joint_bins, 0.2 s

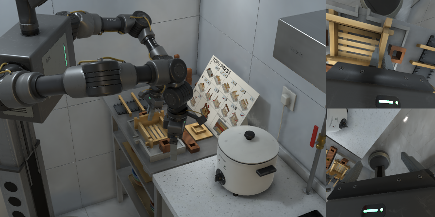R joints 111 13 -119 74 -73 26 150, 616 -177 373, 0 0 -100, 0 -100 0, 110. L joints 71 52 -107 98 -62 0 -11, 395 359 88, -21 -16 -97, -58 81 -1, 11. Torso joints 920. Base. Camera 791 -1318 1316, -16 81 -56, 98 19 0

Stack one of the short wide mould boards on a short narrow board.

128 128 128 128 128 128 128 255 128 128 128 128 128 129 128 0 128 128 128 128
